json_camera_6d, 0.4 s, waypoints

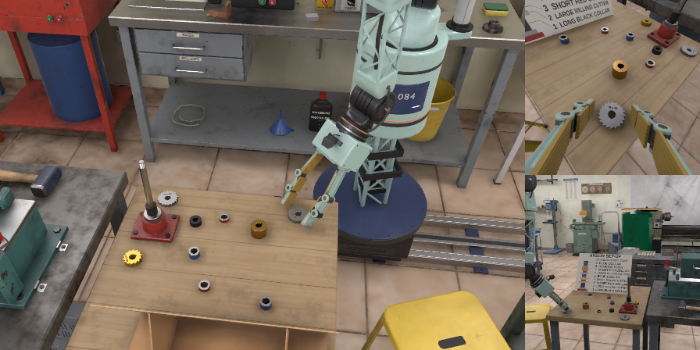R 100 87 1326, -51 81 28, -55 -56 62, 78. Base. Camera 994, 0 -74 -68
{"arm": {"position": [0.100, 0.087, 1.326], "rotation": [-0.659, -0.162, -0.735, -0.549, -0.564, 0.617], "gripper": 0.078}, "base": [0.000, 0.000, 0.000]}

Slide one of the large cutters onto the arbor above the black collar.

{"arm": {"position": [0.100, 0.088, 1.327], "rotation": [-0.659, -0.161, -0.735, -0.550, -0.564, 0.617], "gripper": 0.024}, "base": [0.000, 0.000, 0.000]}
